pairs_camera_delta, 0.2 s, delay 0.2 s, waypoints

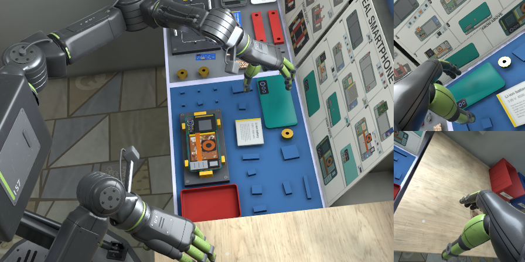R -34 221 1214, 9 61 79, 97 11 -20, 96, tips 15 -12 123, 21 106 124, 4 106 125, -13 107 122, -28 104 102. L 170 -110 1583, 10 61 79, -99 12 3, 84, tips 15 3 124, 24 -96 125, 6 -97 126, -10 -40 66, -21 -39 60. Base. Camera 1264, -9 -61 -79

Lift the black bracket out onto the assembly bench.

R: position x=+0 y=+0 z=+0 rotation rx=+0.1 ry=+0.0 rz=+0.0 | L: position x=-4 y=-2 z=-2 rotation rx=+0.5 ry=+0.6 rz=+0.4 grip=-1 thumb thumb_x=+0 thumb_y=+0 thumb_z=+0 index index_x=-1 index_y=-2 index_z=+0 middle middle_x=+0 middle_y=+9 middle_z=-1 ring ring_x=+0 ring_y=-1 ring_z=-1 little little_x=+0 little_y=+0 little_z=+0 | base forward=+0 left=+0 turn_left=+0.0
